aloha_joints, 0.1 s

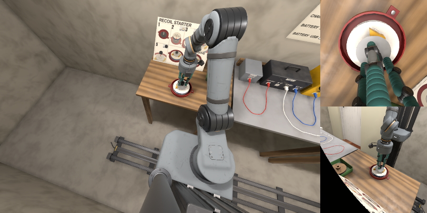R joints -13 -13 33 112 -10 40 -149, 529 185 881, 0 0 -100, 27 96 0, 37. Torso joints 750. Base. Camera -1 186 1562, 41 13 -90, 29 -96 0
[-0.226, -0.219, 0.584, 1.952, -0.183, 0.700, -2.602, 0.29, 0.750, 0.000, 0.000, 0.000]

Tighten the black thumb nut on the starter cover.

[-0.211, -0.240, 0.586, 1.949, -0.182, 0.702, -2.701, 0.00, 0.750, 0.000, 0.000, 0.000]
